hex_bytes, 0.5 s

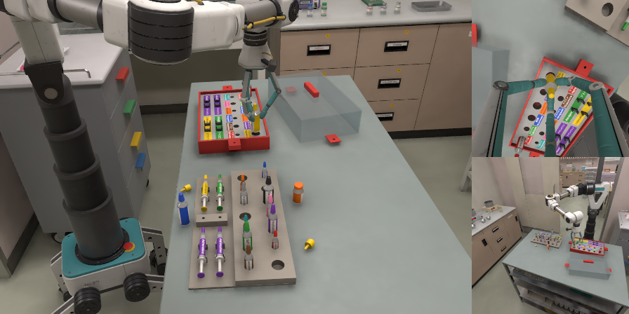R 33 537 978, -1 100 0, -100 -1 5, 18, tips 0 -15 199, 14 8 199, -13 8 199. Base. Camera 629, -2 57 82, 100 4 0

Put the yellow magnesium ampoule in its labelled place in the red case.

8017F68FB7C481E801FBE800800800800800800800800800800800800
